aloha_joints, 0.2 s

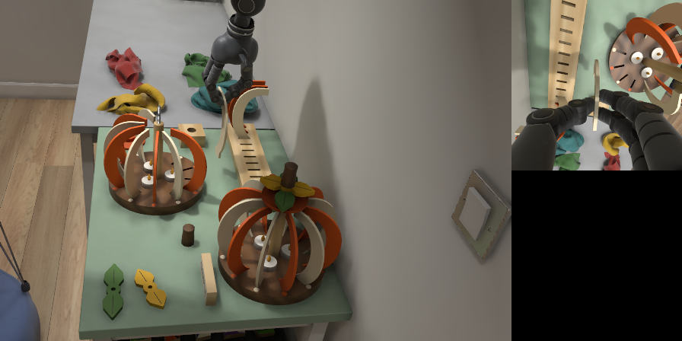R joints 112 21 -119 94 -59 27 -24, 799 -14 232, -8 17 -98, -98 -17 6, 0, tips 0 -12 176, 15 10 178, -15 10 178. Torso joints 690. Base. Camera 580 -1170 830, 23 79 -57, 97 -19 13
[1.963, 0.363, -2.083, 1.641, -1.034, 0.464, -0.425, 0.00, 0.000, -0.012, 0.176, 0.015, 0.010, 0.178, -0.015, 0.010, 0.178, 0.690, 0.000, 0.000, 0.000]

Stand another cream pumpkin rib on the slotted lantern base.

[2.024, 0.342, -2.174, 1.681, -1.016, 0.542, -0.853, 0.00, 0.000, 0.013, 0.162, 0.015, -0.010, 0.168, -0.015, -0.008, 0.168, 0.689, 0.000, 0.000, 0.000]
